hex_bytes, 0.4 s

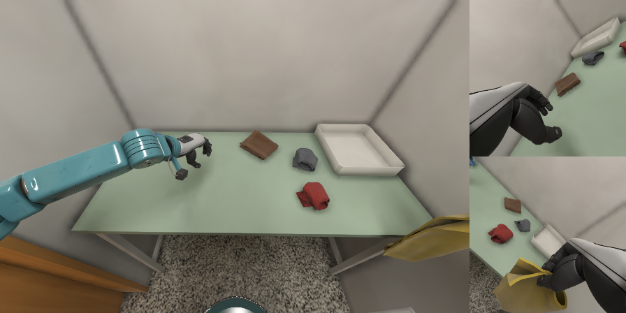R 499 301 154, 0 100 -1, 0 1 100, 0, tips 15 35 125, 21 49 125, 3 48 124. L -108 410 386, 13 97 22, -48 26 -84, 36, tips 15 -21 124, 21 -72 125, 4 -72 126. Base. Head -5 46. Camera 1365, 0 72 69, 100 0 0

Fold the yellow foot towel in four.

8178E69128488047FEFFF800800800800800800800800800800800800800800800A00800800800800800800800800800800800800800800
